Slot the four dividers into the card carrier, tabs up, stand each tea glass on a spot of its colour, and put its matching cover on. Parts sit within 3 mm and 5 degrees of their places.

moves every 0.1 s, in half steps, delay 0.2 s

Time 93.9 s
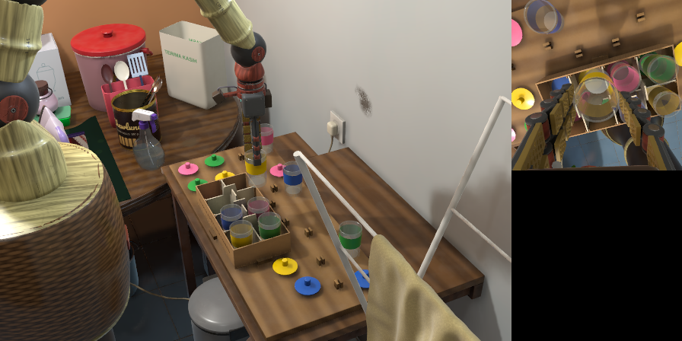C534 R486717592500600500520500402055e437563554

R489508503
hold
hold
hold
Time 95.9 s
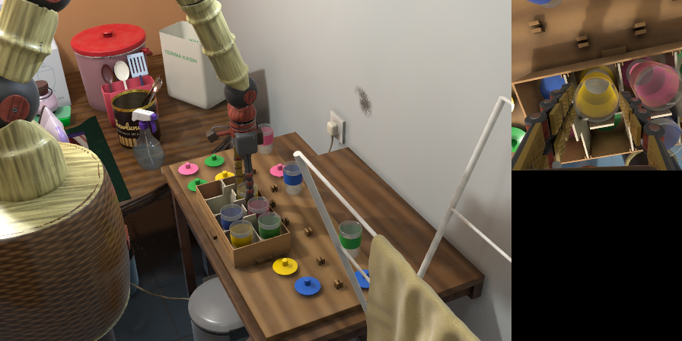C534 R484745593500600501522501402060e446582563

hold
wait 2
R499480497
R500462500500500500509
R515440511
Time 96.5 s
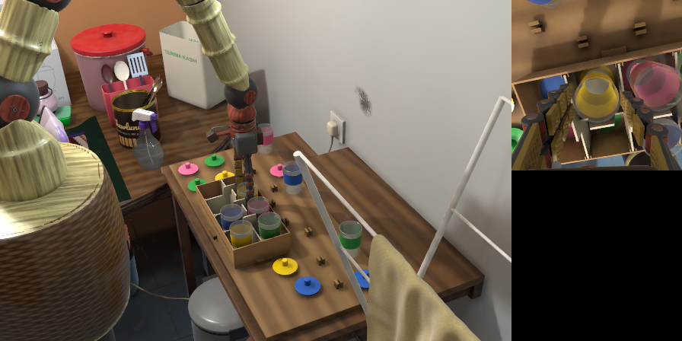C534 R484744593500600501522501402060e446581563

R531432522500498500500
R563438547
R583458564500496500500
R596484573500494500500
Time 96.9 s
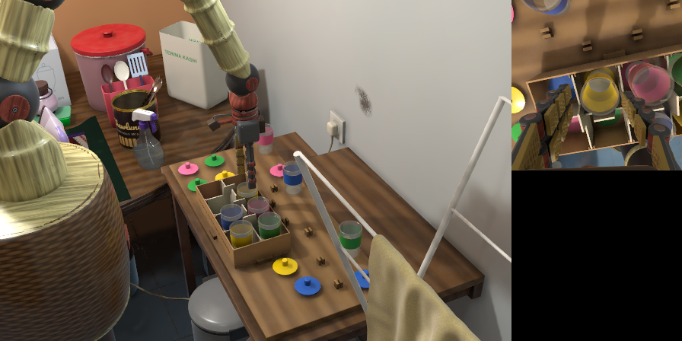C534 R488733596500600501523501403069e444575562

R597500572498494499500
R581510560
R563514547501498498500
R537516528
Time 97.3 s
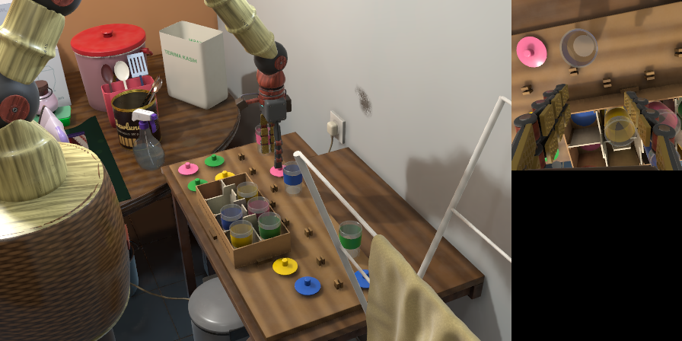C534 R510731613499600500526500403069e451586568

R522514515
R507508504501498498500
hold
hold
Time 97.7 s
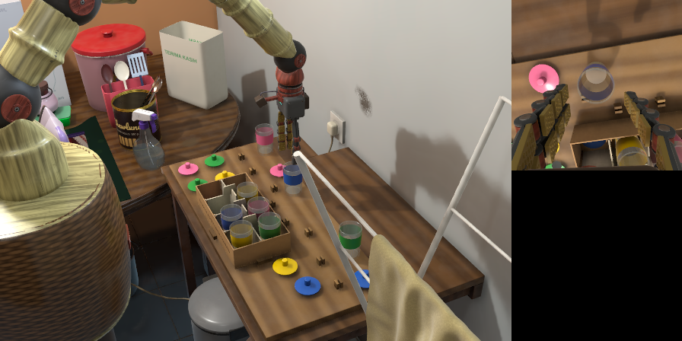C534 R515735617499600500526500404069e455593570

hold
hold
R501510498
R501524498
